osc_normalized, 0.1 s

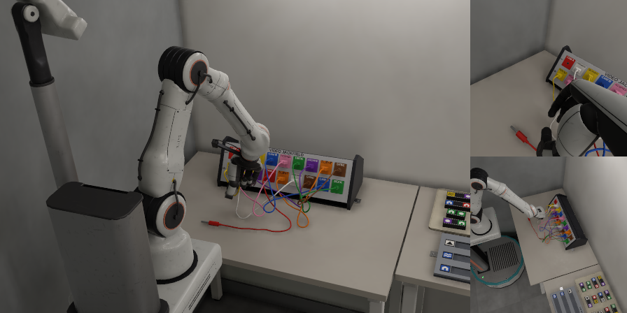R 512 11 103, -27 27 -93, 94 30 -18, 13, tips 24 42 155, 24 91 157, 9 62 105, -14 57 94, -30 56 85. Base. Camera -962 -686 1178, 79 36 -50, 37 -93 -7

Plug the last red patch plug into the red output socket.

[-0.065, 0.015, -0.081, 0.029, -0.045, -0.030, 0.81, 0.000, 0.000, 0.000, 0.000, 0.000, 0.000, 0.000, 0.000, 0.000, 0.000, 0.000, 0.000, 0.000, 0.000, 0.000, 0.000, 0.000, 0.000]
